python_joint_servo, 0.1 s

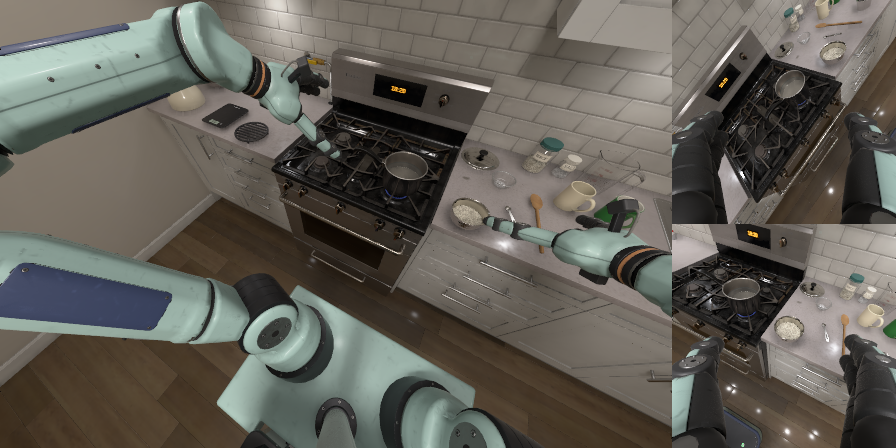R joints -4 -20 2 140 1 14 55, 488 -205 311, 74 30 -60, 40 -92 4, 152, tips 0 -92 177, 15 90 178, -15 90 178. L joints -17 -27 -16 120 -17 48 14, 470 313 414, 71 -31 -64, -65 -63 -42, 152, tips 0 92 177, 15 -91 178, -15 -91 178. Torso joints 540. Camera 33 36 706, 50 29 -82, 50 -87 0
right.servo_j([-0.063, -0.355, 0.032, 2.446, 0.009, 0.241, 0.956])
right.gripper.move(0.152)
right.move_thumb(0.000, -0.092, 0.177)
right.move_index(0.015, 0.090, 0.178)
right.move_middle(-0.015, 0.090, 0.178)
left.servo_j([-0.297, -0.476, -0.284, 2.089, -0.300, 0.842, 0.248])
left.gripper.move(0.152)
left.move_thumb(0.000, 0.092, 0.177)
left.move_index(0.015, -0.091, 0.178)
left.move_middle(-0.015, -0.091, 0.178)
torso.move(0.540)

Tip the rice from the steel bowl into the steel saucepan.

right.servo_j([-0.071, -0.201, 0.013, 2.487, 0.084, 0.009, 1.006])
left.servo_j([-0.298, -0.475, -0.286, 2.088, -0.300, 0.843, 0.246])
